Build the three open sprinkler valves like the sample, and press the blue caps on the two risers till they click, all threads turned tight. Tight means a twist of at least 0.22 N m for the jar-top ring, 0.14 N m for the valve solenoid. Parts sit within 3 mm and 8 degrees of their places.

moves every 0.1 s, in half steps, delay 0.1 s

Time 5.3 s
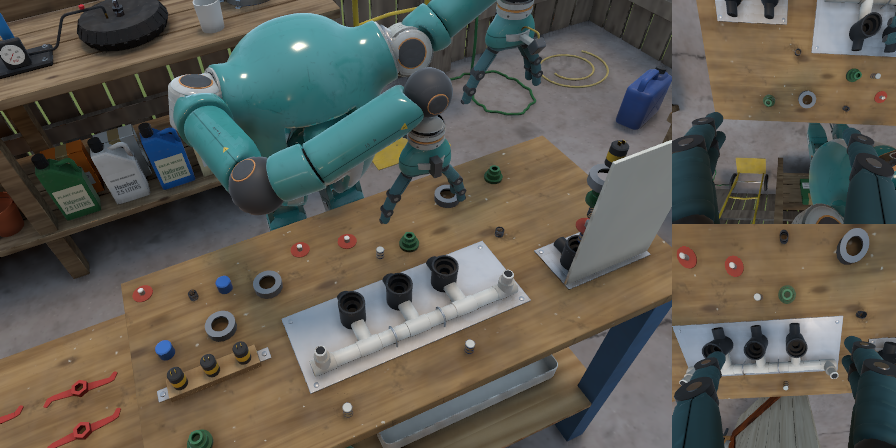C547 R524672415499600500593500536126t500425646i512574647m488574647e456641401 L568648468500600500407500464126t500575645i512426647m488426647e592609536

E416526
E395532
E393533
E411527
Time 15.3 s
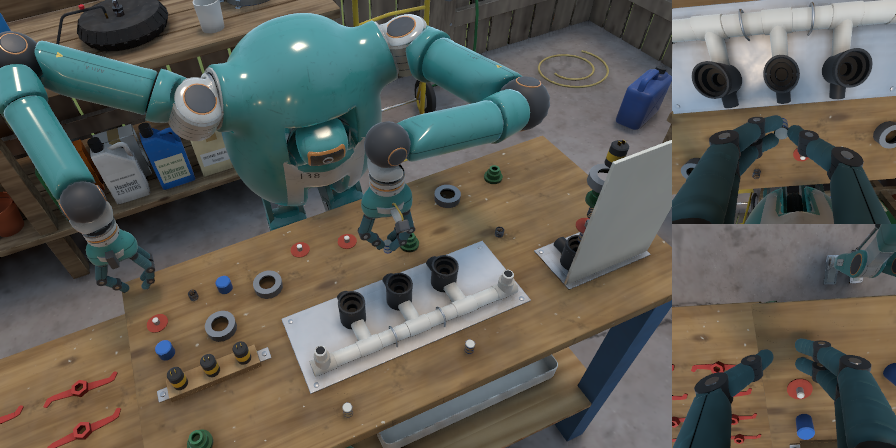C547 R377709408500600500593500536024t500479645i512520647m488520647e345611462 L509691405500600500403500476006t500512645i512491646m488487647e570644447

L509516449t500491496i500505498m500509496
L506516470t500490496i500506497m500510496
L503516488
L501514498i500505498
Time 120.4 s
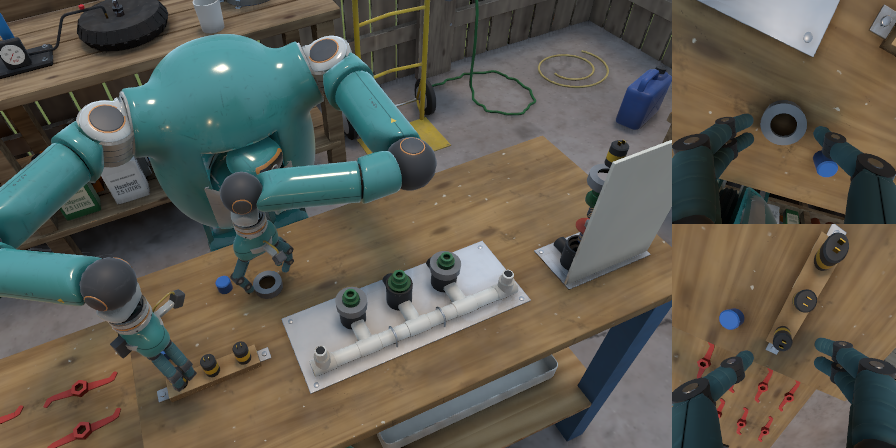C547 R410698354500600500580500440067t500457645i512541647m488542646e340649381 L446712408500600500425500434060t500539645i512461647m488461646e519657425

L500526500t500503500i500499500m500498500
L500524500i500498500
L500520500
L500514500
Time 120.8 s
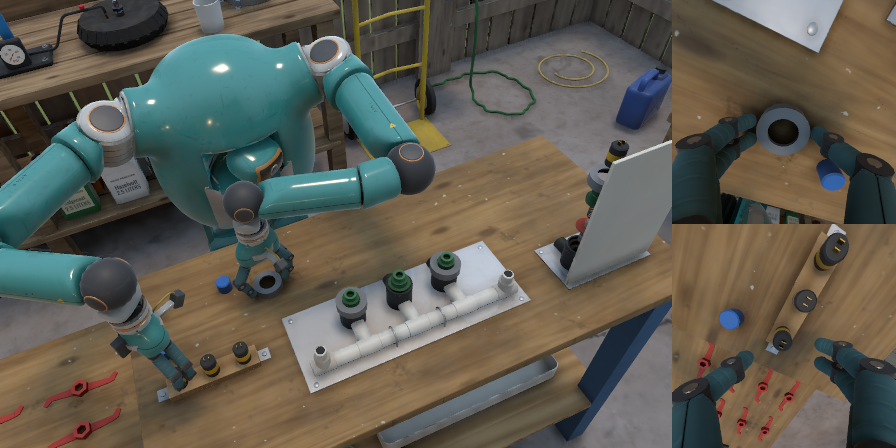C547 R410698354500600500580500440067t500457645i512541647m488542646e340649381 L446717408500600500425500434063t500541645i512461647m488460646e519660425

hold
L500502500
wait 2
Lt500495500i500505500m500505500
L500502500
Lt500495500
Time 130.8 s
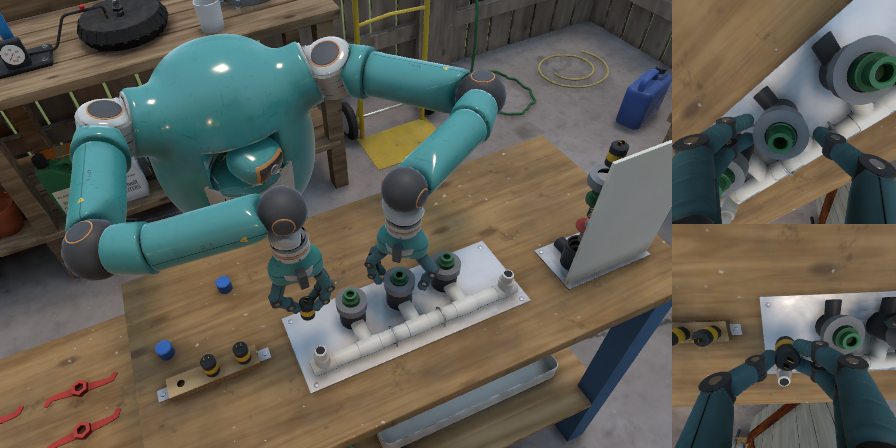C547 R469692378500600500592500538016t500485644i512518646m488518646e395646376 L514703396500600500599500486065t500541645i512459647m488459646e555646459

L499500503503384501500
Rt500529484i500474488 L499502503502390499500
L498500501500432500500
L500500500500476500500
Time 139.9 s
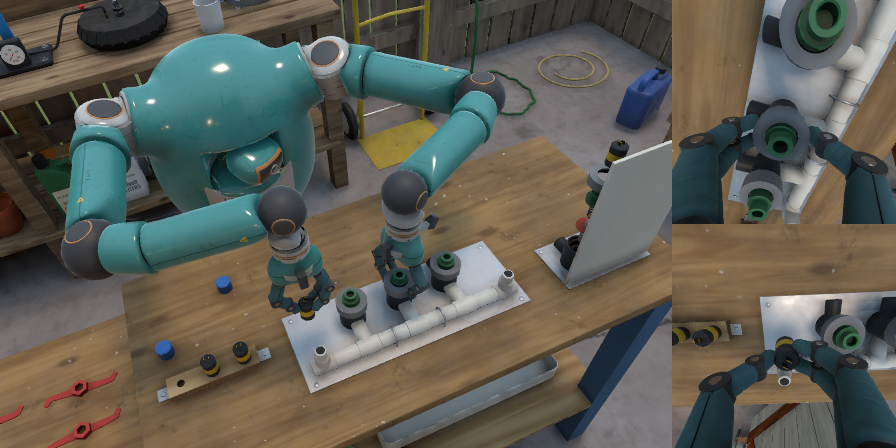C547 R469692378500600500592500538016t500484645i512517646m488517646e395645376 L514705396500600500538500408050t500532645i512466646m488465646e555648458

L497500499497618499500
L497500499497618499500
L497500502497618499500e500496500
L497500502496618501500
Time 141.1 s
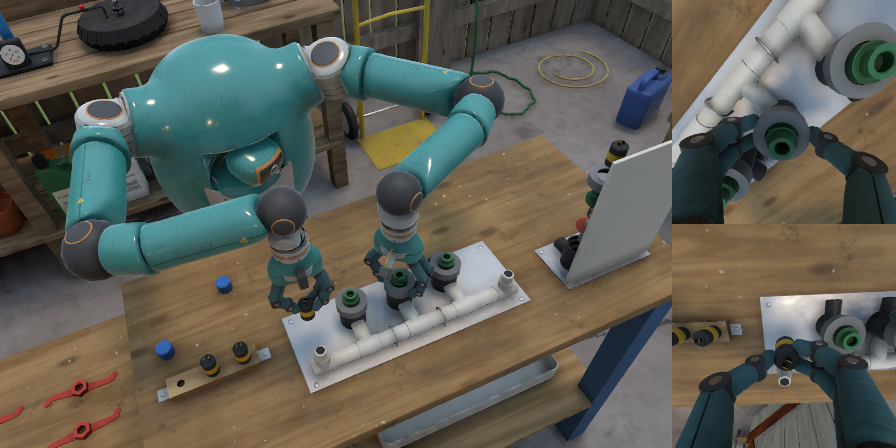C547 R469692378500600500592500538016t500484645i512517646m488517646e395646376 L513705396501600500422501563050t500532645i512466646m488465646e555648458

L503500505501618502500
L505500504498616501500e502496503
L505500504498616501500
L504500502500610500500
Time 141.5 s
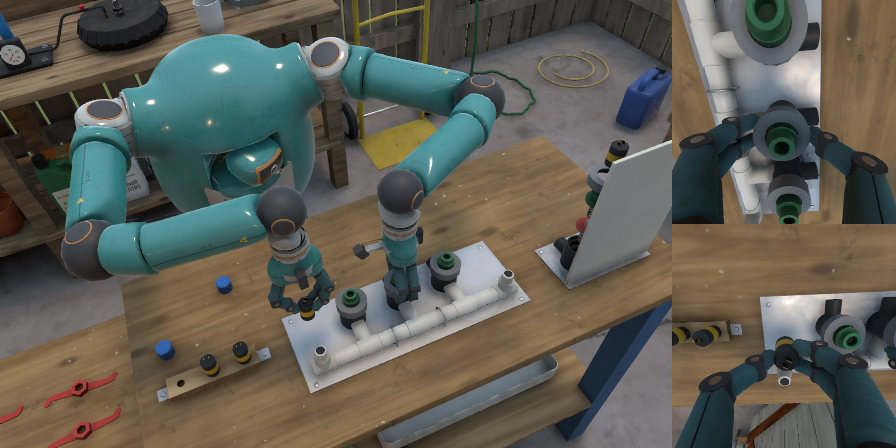C547 R469692378500600500592500538016t500484645i512517646m488517646e395646376 L513705397500600499499501600050t500532645i512466646m488465646e556648459

L504500502500568500500
L503500501500524500500
hold
hold
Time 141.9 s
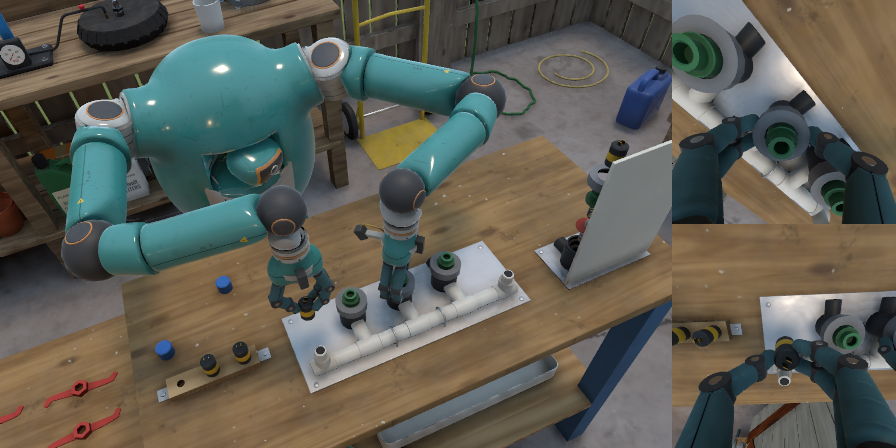C547 R469692378500600500592500538016t500484645i512517646m488517646e395646376 L513705397500600499539501592050t500532645i512466646m488465646e556649459

L503498501t500474491i500520495m500522495
Lt500491498i500507499m500508499
Lt500501500i500499500m500499500
L503498501502492499500t500502500i500498500m500498500
L500498500503452501500t500503500i500497500m500497500
L500498500503408501500t500504500i500497500m500497500
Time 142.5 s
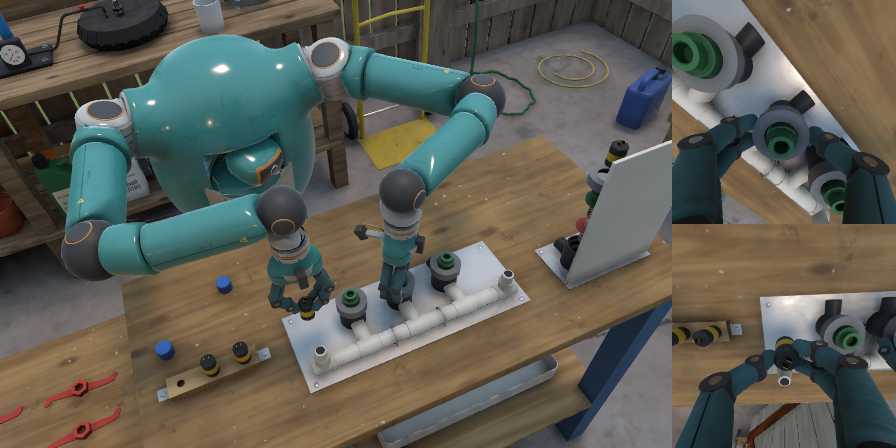C547 R469692378500600500592500538016t500484645i512517646m488517646e395646376 L513705397500600500534500594055t500535645i512463646m488462646e555649459

L499500498502388499500t500507500i500495500m500495500
L497500499502386499500m500497500e499494498
L496500498501386502500i500498500m500499500
L499500498501386502500m500501500
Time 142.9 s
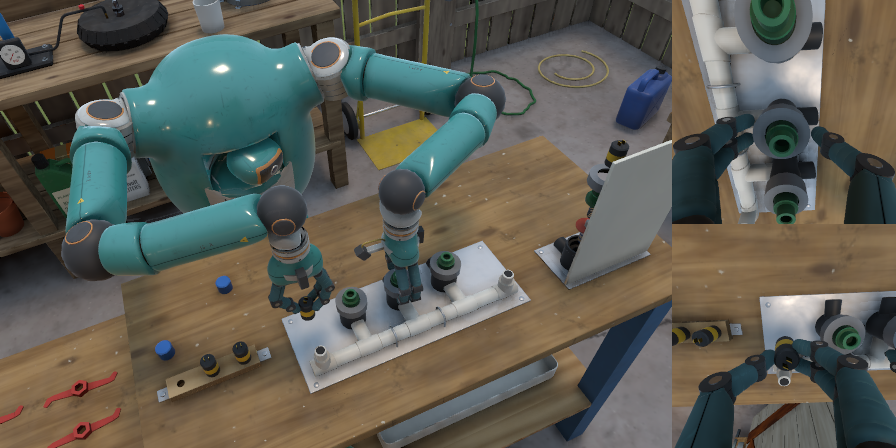C547 R469692378500600500592500538016t500484645i512517646m488517646e395646376 L513705397500600500454500589065t500541645i512459646m488458646e555648458

L499500498503386501500i500501500
L501500497502386499500
L499500496502386499500
L501500497503386501500
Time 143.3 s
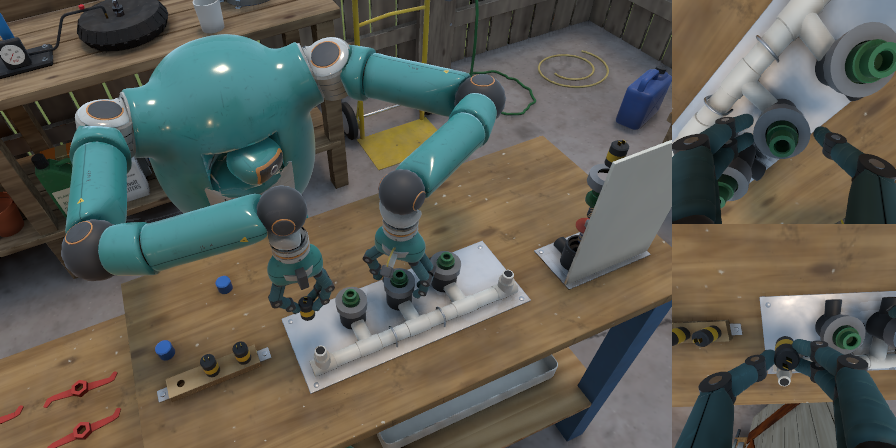C547 R469692378500600500592500538016t500484645i512517646m488517646e395646376 L513705396500600500403500523066t500542645i512459646m488459646e555648458

L502500499503386501500
L502500499502386499500e500492500
L502500499502386499500
L502498499503386501500
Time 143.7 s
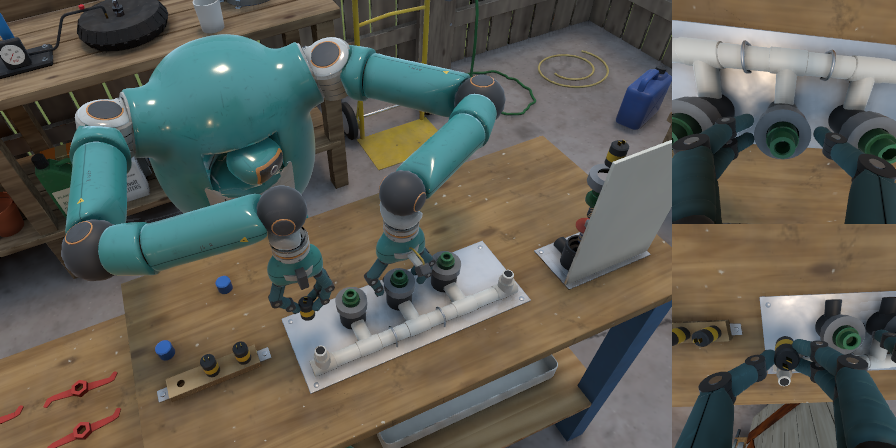C547 R469692378500600500592500538016t500484645i512517646m488517646e395646376 L513705396500600500419500442065t500542645i512459646m488459646e555648458

L502500499503384501500
L502500499502384499500
L503500501502386499500
L503500501502386499500
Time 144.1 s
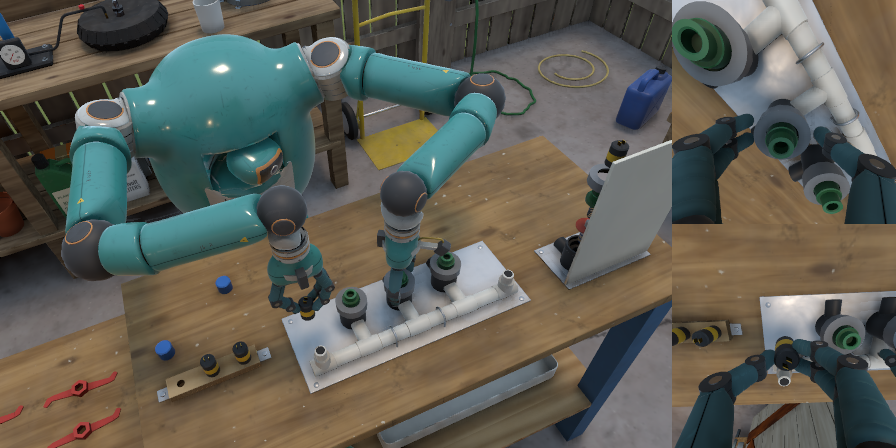C547 R469692378500600500592500538016t500484645i512517646m488517646e395646376 L514705395500600500492500400065t500542645i512459646m488459646e555648458

L501500502503386501500
L501500502501394502500
L501500502500434500500
L501500502500476500500
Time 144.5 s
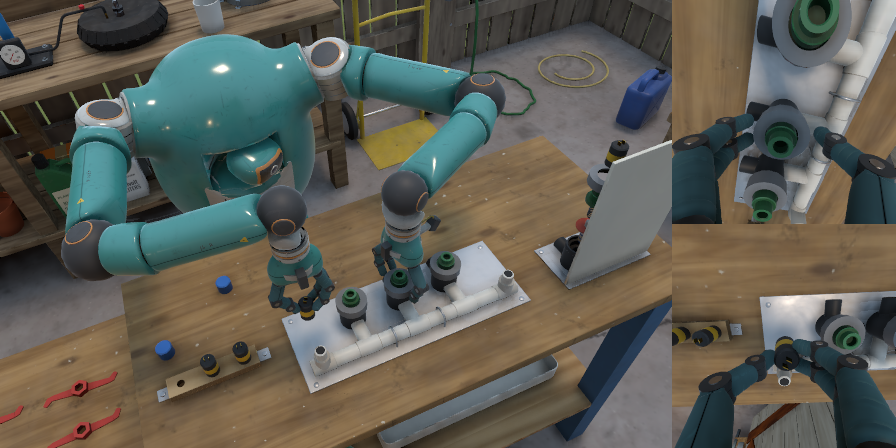C547 R469692378500600500592500538016t500484645i512517646m488517646e395646376 L514705396500600500565500424065t500542645i512459646m488459646e555648459

hold
hold
Lt500496500i500504500m500504500
L500502500t500495500i500505500m500505500
Li500505500m500505500
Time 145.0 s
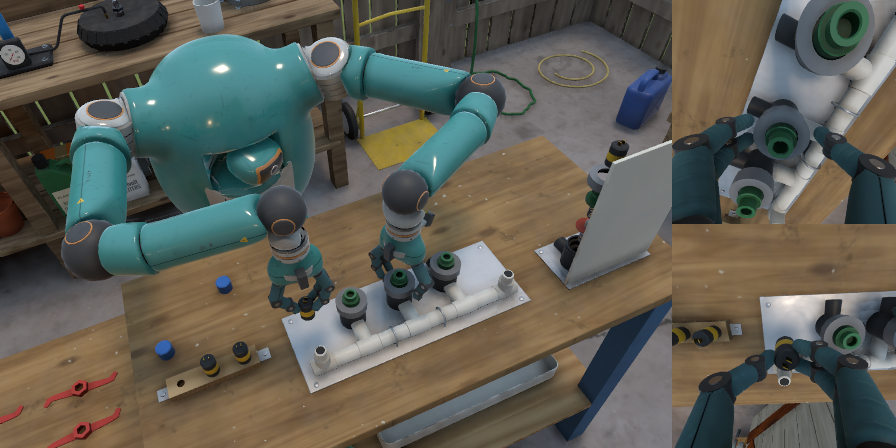C547 R469692378500600500592500538016t500484645i512517646m488517646e395646376 L514705396500600500568500427063t500540645i512461646m488460646e555648459

L500502500500508500500t500495500i500505500m500505500
L499500498500546500500t500495500i500505500m500500501e499492498
L501500497499586498500i500501500m500499500
L501500497497606499500t500495499i500504499m500505499
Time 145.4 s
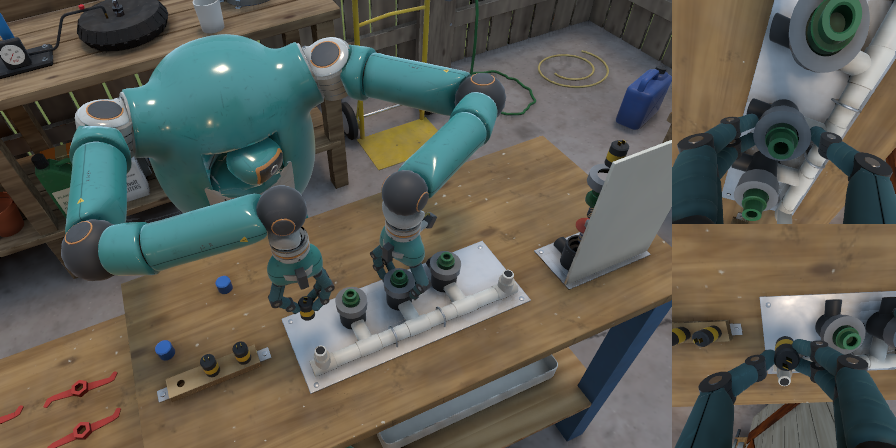C547 R469692378500600500592500538016t500484645i512517646m488517646e395646376 L514705396500600500549500413055t500536645i512464647m488463647e555647458

L499500498497610499500t500482496i500515497m500517497
L497500499497610499500t500470490i500526494m500527494
L497500499498610501500t500467488i500528493m500528493
L497500499498612501500t500465487i500528492m500529492
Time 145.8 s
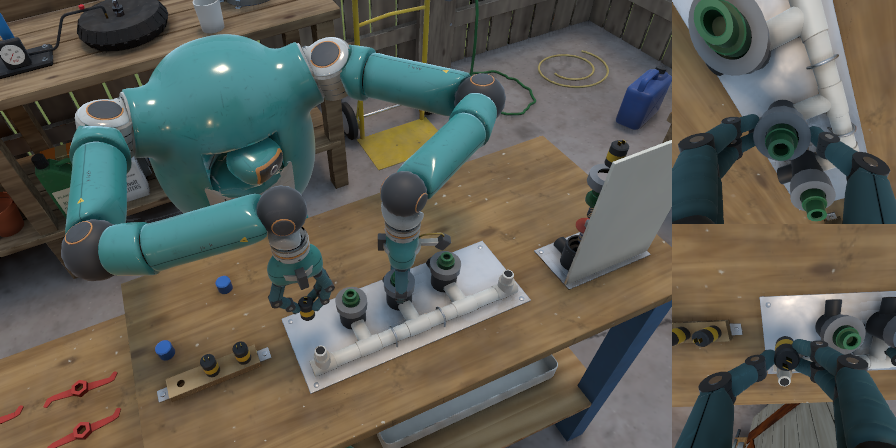C547 R469692378500600500592500538016t500484645i512517646m488517646e395646376 L514705396500600500470500405051t500534645i512466646m488465646e555648458

L496500501497610499500e499496498
L496500501497610499500
Ri500473486 L495500503498610501500
L496500505498612501500
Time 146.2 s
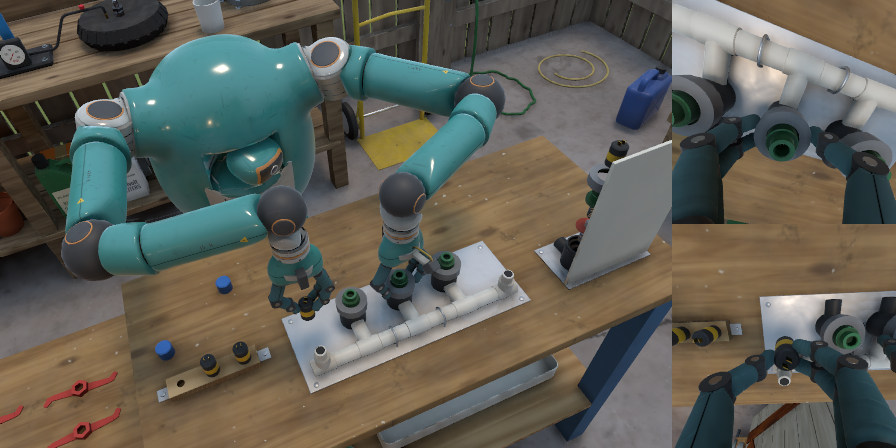C547 R469692378500600500592500538016t500484645i512517646m488517646e395646376 L513705395501600500410501457050t500533645i512467646m488465646e555648457

L498500504498612501500
L499500506498610501500
L499500506498610501500e503494508
L500500507498610501500
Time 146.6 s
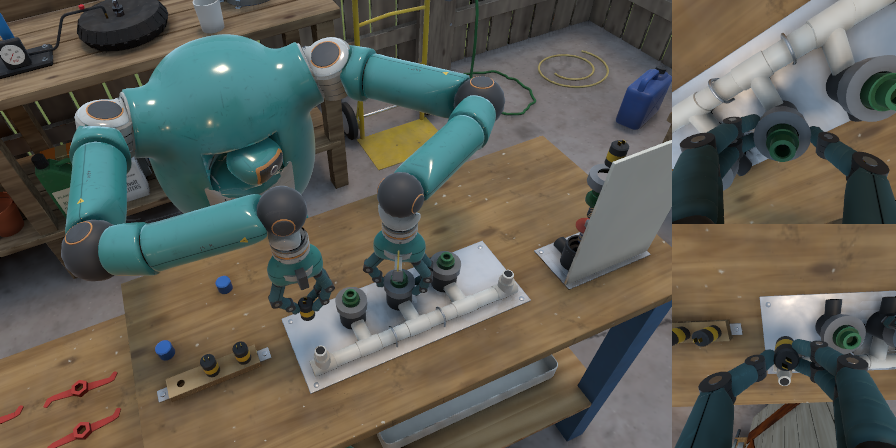C547 R469692378500600500592500538016t500484645i512517646m488517645e395646376 L513705396501600500407501538050t500533645i512467646m488465646e555648458

L502498506498608501500
L502498506499592503500
L503498505500572500500
L503498505500540500500
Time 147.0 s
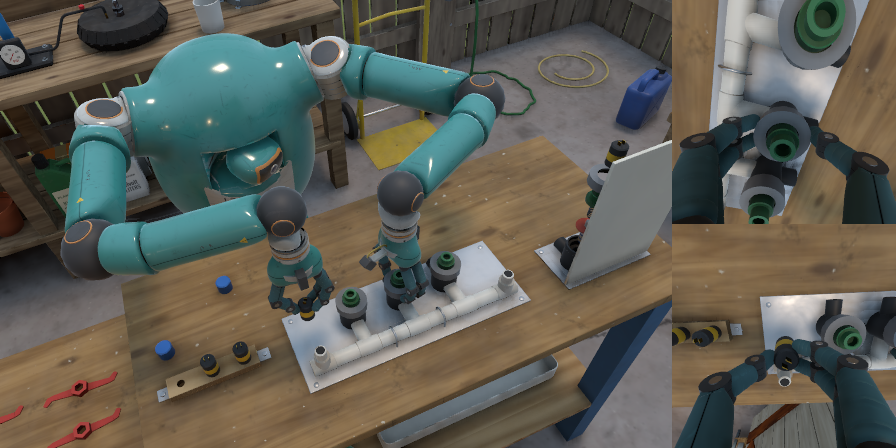C547 R469692377500600500592500538016t500484645i512517646m488517645e395645376 L513705396500600500456500590050t500533645i512466646m488465646e555649458

L502498503500514500500
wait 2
Lt500482495i500514497m500515497
L502496503t500501500i500501500m500501500
Lt500502500i500499500m500499500
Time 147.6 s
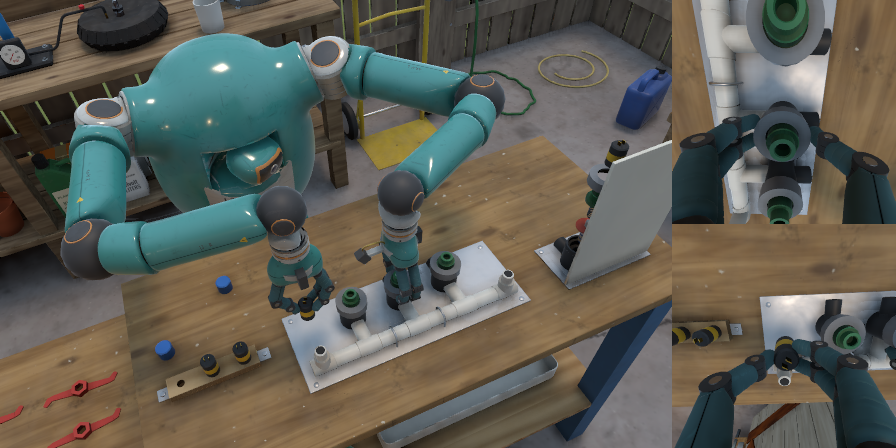C547 R469692378500600500592500538016t500484645i512517646m488517645e395645376 L513705396500600500466500594052t500534645i512465646m488465646e555649458

L504494502t500503500i500498500m500498500
L502482503t500503500i500497500m500497500
L501466502t500507500i500495500m500494500
L500454500i500495500
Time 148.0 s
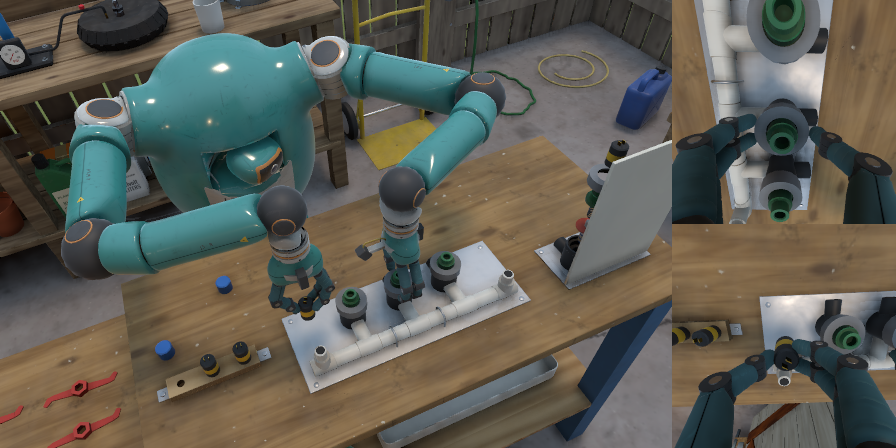C547 R469692378500600500592500538016t500484645i512517646m488517645e395645376 L513701397500600500467500594060t500538645i512461647m488461647e555647459

L497448502m500497500
L487450516i500499500
R500496500 L471460532
R501482502 L444472557
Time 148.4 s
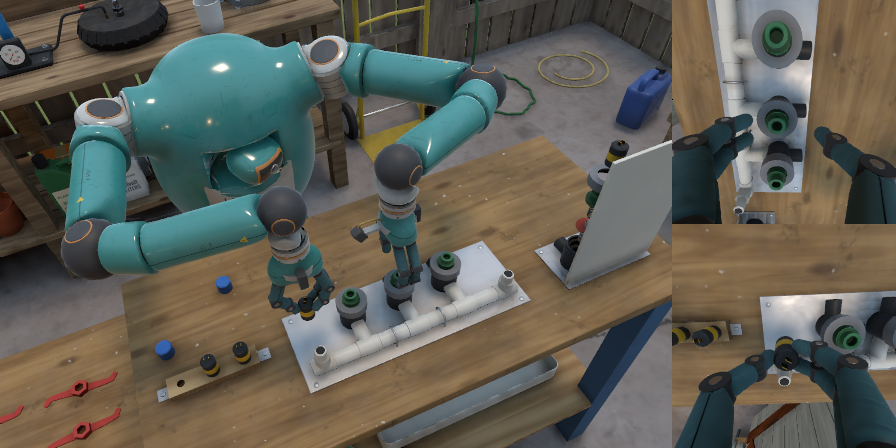C547 R469692378500600500592500538016t500484645i512517646m488517645e395645376 L510691400500600500467500594067t500543645i512458647m488458647e555642459

R505464504 L424482581502502499500e499478503
R520450508 L413492593
R538446517e540452516 L410500595
R567462532e565450528 L419504587
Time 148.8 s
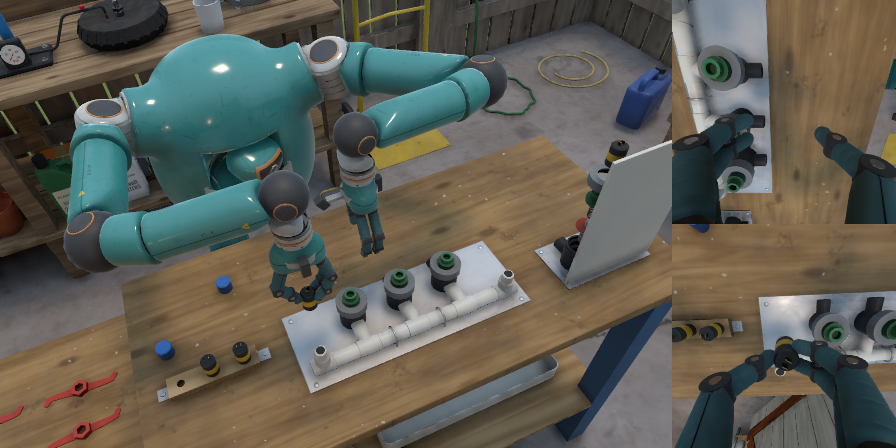C547 R473682380500600500592500538016t500484645i512517646m488517645e400639378 L492689419501600499467501595067t500543645i512458647m488458647e555639458

R593484541e589468541 L433510572
R613498549e607484558 L453514549
R620498552 L473514528
R611502550 L487510513
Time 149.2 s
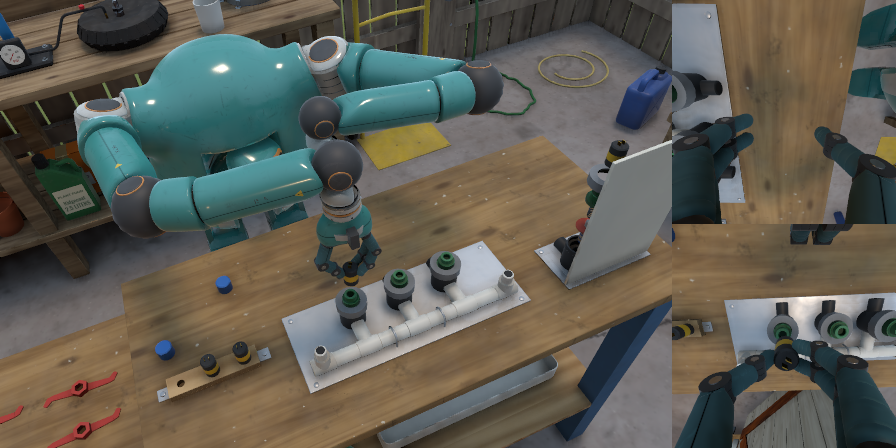C547 R496680389499600500592500538016t500484645i512517646m488517645e423634390 L481691430500600499467501595067t500543645i512458647m488458647e552639454

R596506541
R564512527
R535520515
R515520504
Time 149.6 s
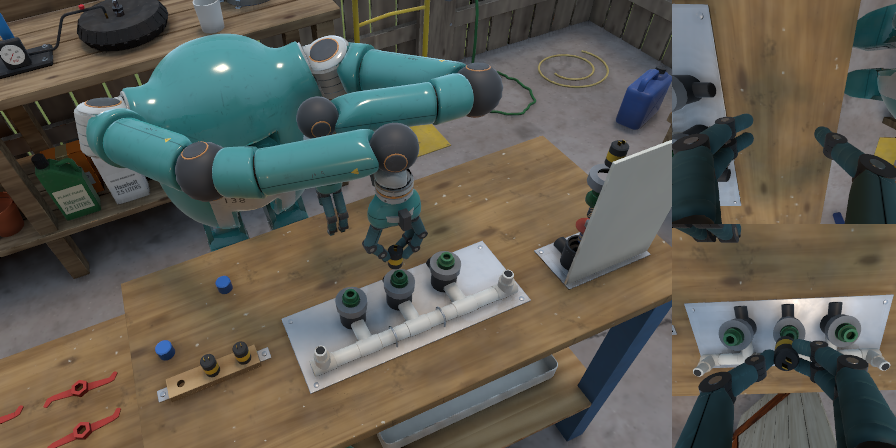C547 R511683396499600500592500538016t500484645i512517646m488517645e438635404 L480692431500600500467500595067t500543645i512458647m488458647e551639453

R504516499
R502510499
R500506500
hold
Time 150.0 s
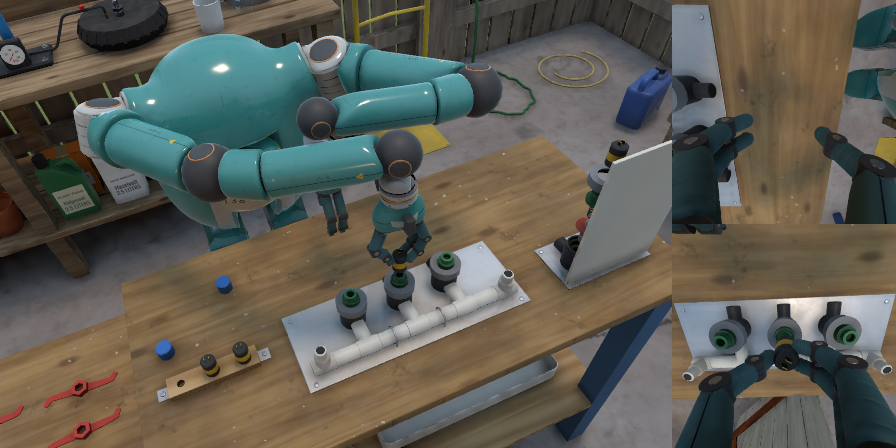C547 R512685396500600500592500538016t500484645i512517646m488517645e438636404 L480692431500600500467500595067t500543645i512458647m488458647e551639453

hold
hold
R499506498
R499512498
R499512498
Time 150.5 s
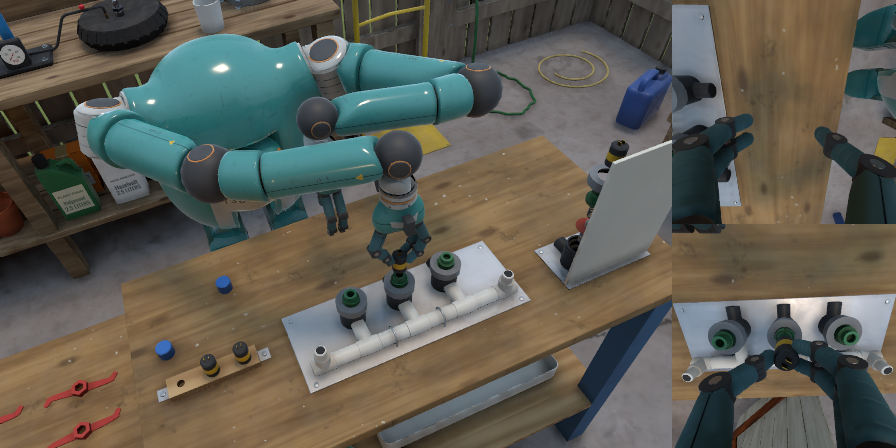C547 R511686396500600500592500538016t500484645i512517646m488517645e438637404 L480692431500600500467500595067t500543645i512458647m488458647e552639453

R500510500
R500508500
R501508502
R500506500
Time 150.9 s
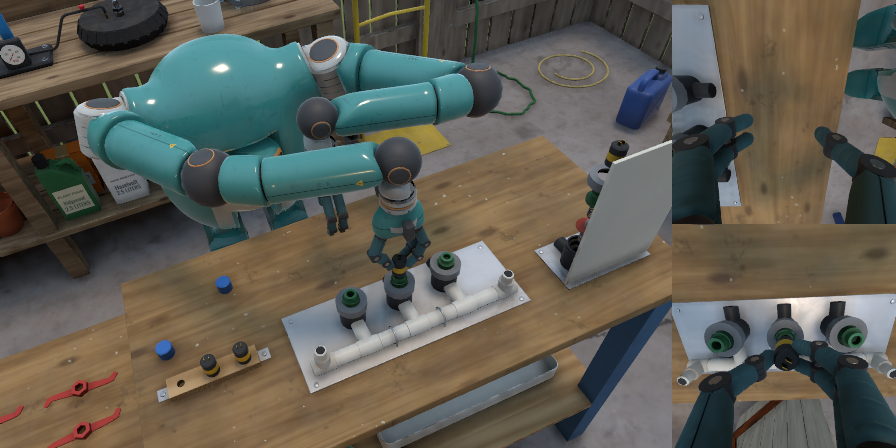C547 R511688396500600500592500538016t500484645i512517646m488517645e438638404 L480692431500600500467500595067t500543645i512458647m488458647e552639453

R500504500500506500500
R500504500500544500500
R499504503500586500500e499496498
R499504503500606500500
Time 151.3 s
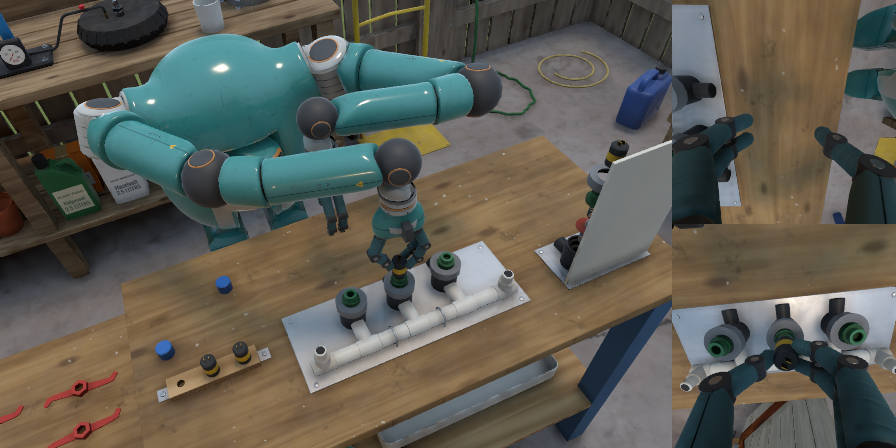C547 R511689396500600500599500517016t500483645i512516645m488517645e438638403 L480692431500600500467500595067t500543645i512458647m488458647e552639453

R499504503502608499500
R501504502502610499500
R501504502500610500500
R501504502501610502500e501496504
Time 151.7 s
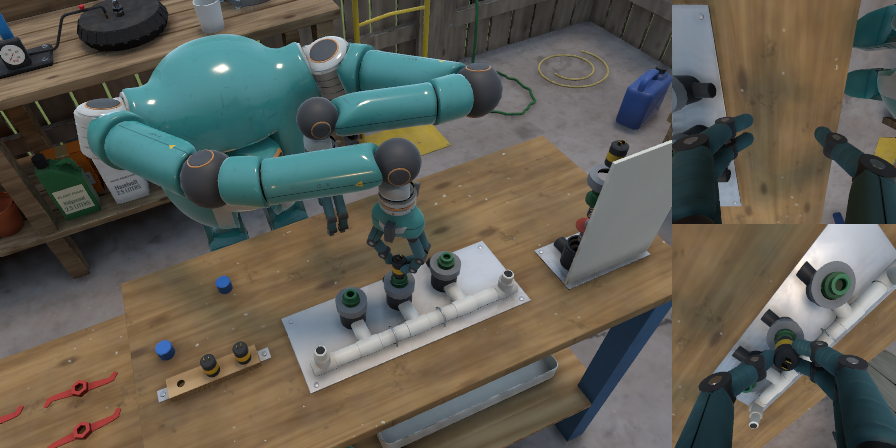C547 R512689397500600500580500440016t500483645i512516645m488517645e438638403 L480692431500600500467500595067t500543645i512458647m488458647e552639453

R501504502502610499500
R501504502500610500500
R501504502500610500500
R501504502500610500500
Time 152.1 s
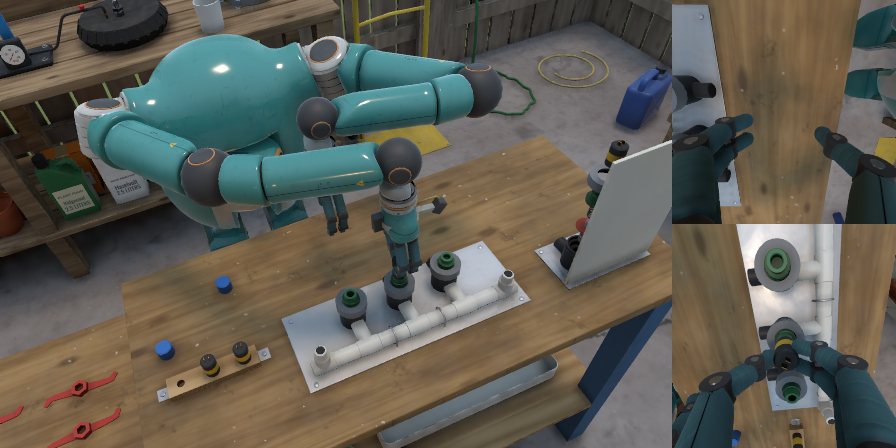C547 R512689397500600500512500401016t500484645i512516645m488517645e438638404 L480692431500600500467500595067t500543645i512458647m488458647e552639453

R501504502502610499500e503496501
R503504501503610501500
R503504501501610502500
R500504500500610500500
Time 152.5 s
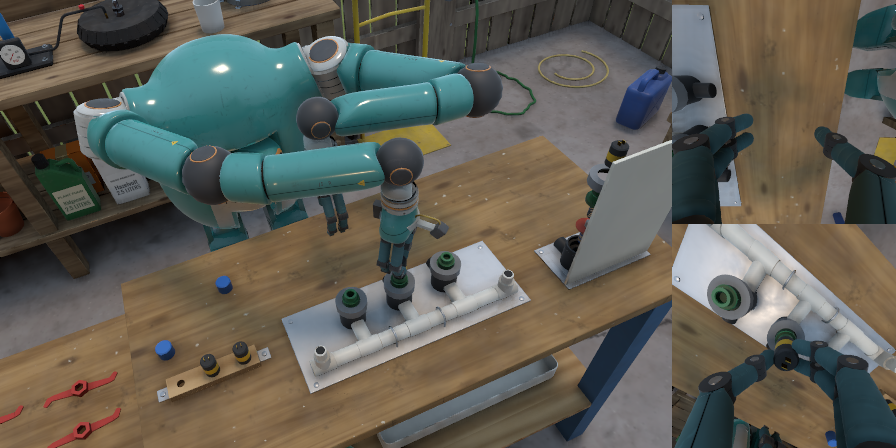C547 R512689397500600500436500423016t500483645i512516645m488517645e439637405 L480692430500600500467500595067t500543645i512458647m488458647e552639453

R500504500500602500500t500529485m500477490
R500504500500564500500
R501504502500524500500
hold
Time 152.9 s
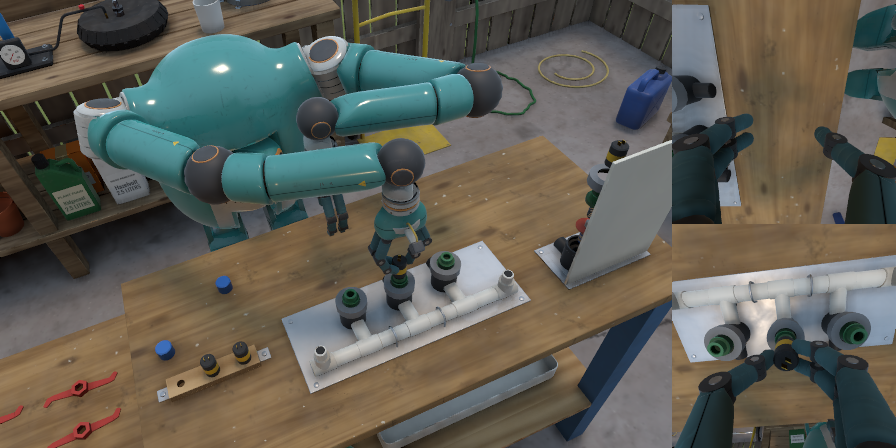C547 R513689396500600500404500472016t500483645i512516645m488516645e439638405 L480692431500600500467500595067t500543645i512458647m488458647e552639453

hold
R501500502t500516494i500486495m500488496
Rt500501500i500499500m500499500
R501498502t500499500i500501500m500501500
R499500503500492500500t500497500i500502500m500502500
R499500503500452500500t500497499i500503499m500503499e497494499
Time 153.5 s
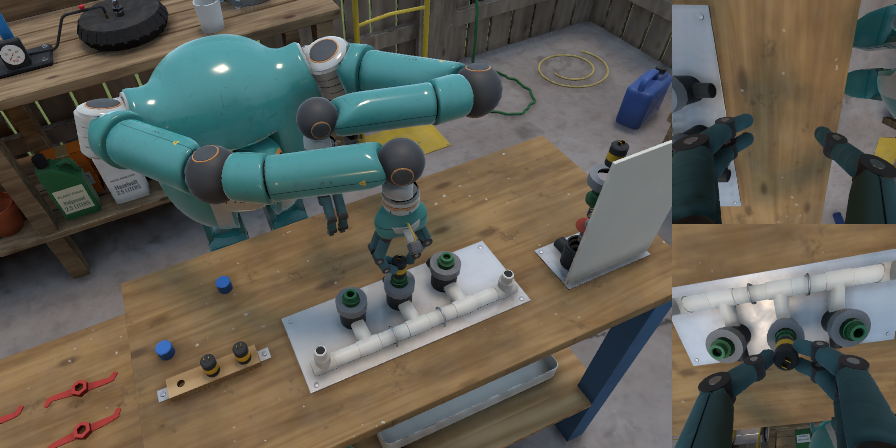C547 R513689396500600500404500471020t500481646i512519646m488518646e439638405 L480692431500600500467500595067t500543645i512458647m488458647e552639453

R499500503500408500500t500496500i500503500m500504500
R498500501500388500500t500497500m500504500
R497502499500384500500i500501500m500502500
R497500499500382500500m500499500
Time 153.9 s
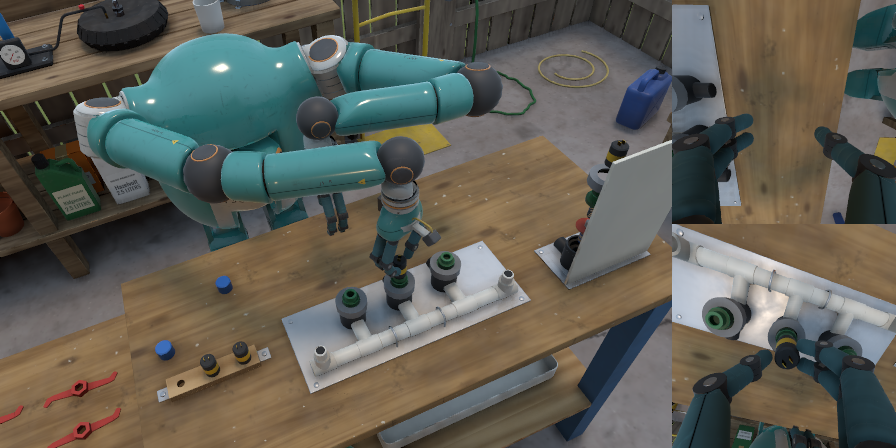C547 R512689397500600500443500418027t500478645i512522646m488522645e438638405 L480692431500600500467500595067t500543645i512458647m488458647e551639453

R497500499498382501500t500498500m500499500e498496497
R497500499498384501500i500501500m500500501
R499498498500384500500m500502501
R499498498500384500500
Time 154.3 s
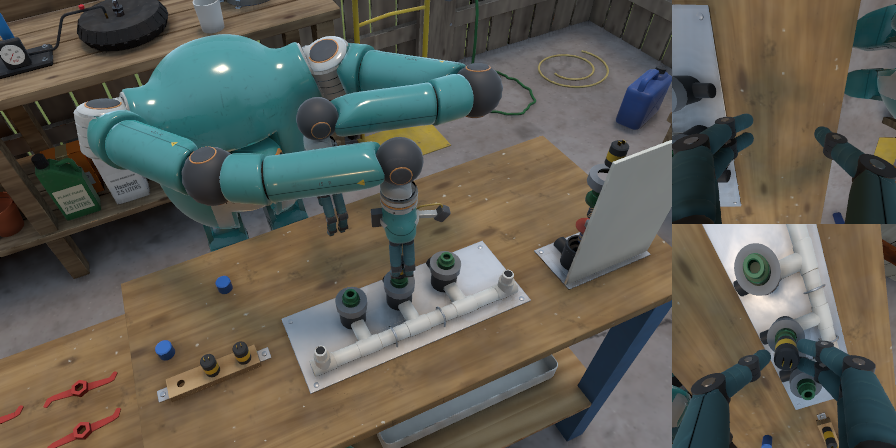C547 R512689397500600500526500404029t500476645i512522646m488522646e438638404 L480692431500600500467500595067t500543645i512458647m488458647e552639453

R499502498500382500500e496498498
R499502498500382500500
R499500498500384500500
R499500498500384500500i500501500
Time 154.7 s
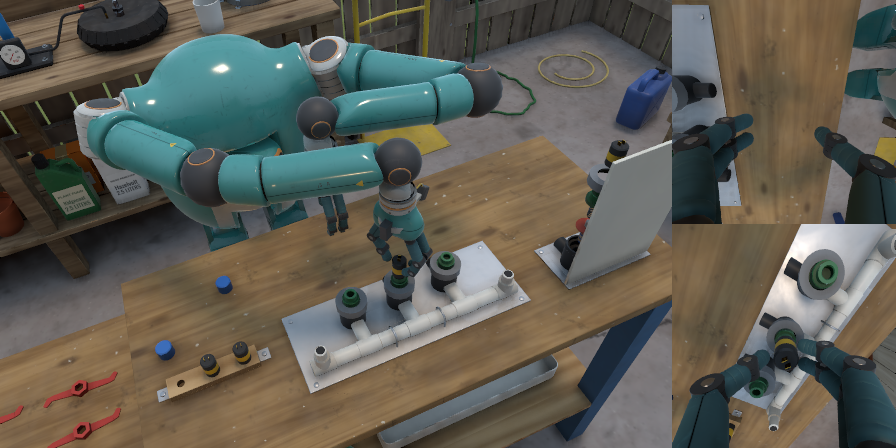C547 R512689396500600500591500459030t500476645i512523646m488523646e437638403 L480692431500600500467500595067t500543645i512458647m488458647e552639453

R501500497498382501500
R501500497498382501500e502496503
R502500499500382500500
R502500499500384500500
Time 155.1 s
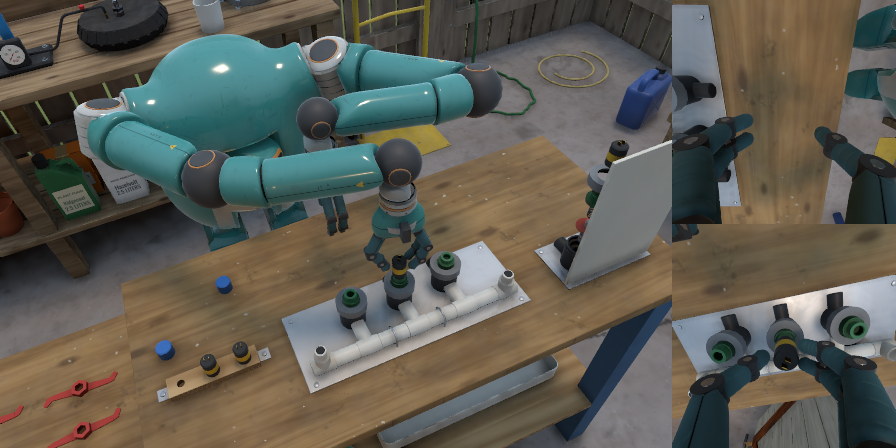C547 R512689396500600500590500544031t500476645i512524646m488523646e438638403 L480692431500600500467500595067t500543645i512458647m488458647e552639453

R502502499500384500500
R502500499500384500500
R502500499498384501500e503494505
R503500501498382501500
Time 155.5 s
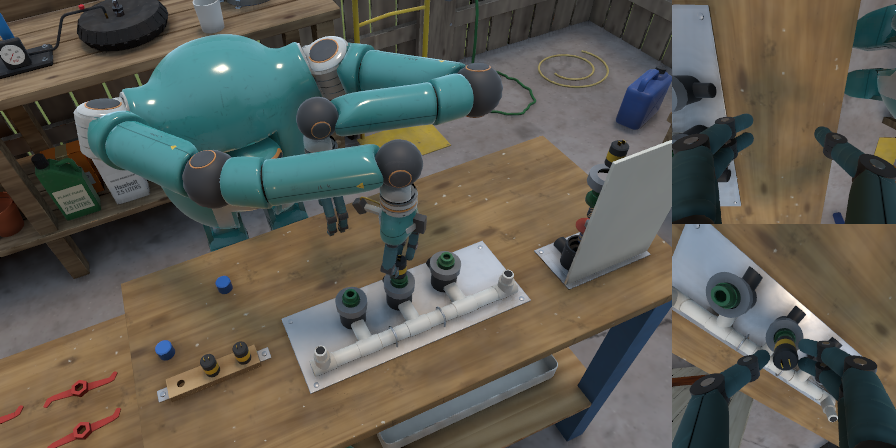C547 R512689396500600501524499597031t500476645i512524646m488523646e438638404 L480692431500600500467500595067t500543645i512458647m488458647e552639453

R503498501500382500500
R503500501500384500500
R503500501500384500500
R501500502500382500500
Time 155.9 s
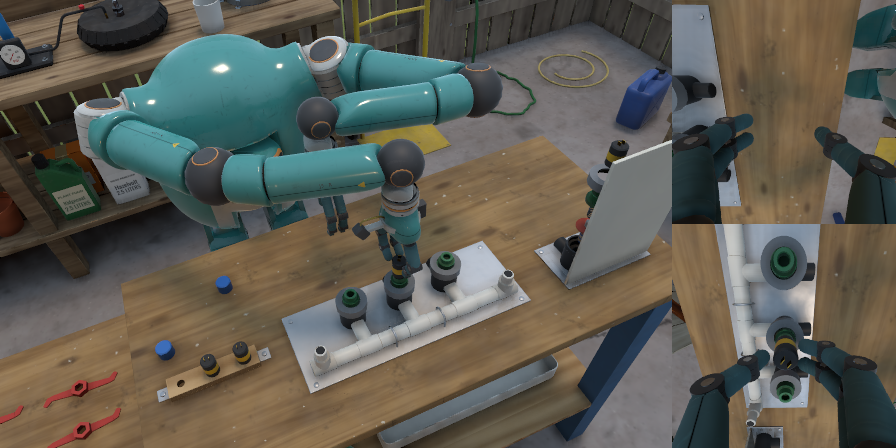C547 R513689396500600500441500581031t500476645i512524646m488523646e439639405 L480692430500600500467500595067t500543645i512458647m488458647e551639453

R499500503500390500500e499496498
R501500502499432498500
R500500500499476498500
R500500500500496500500
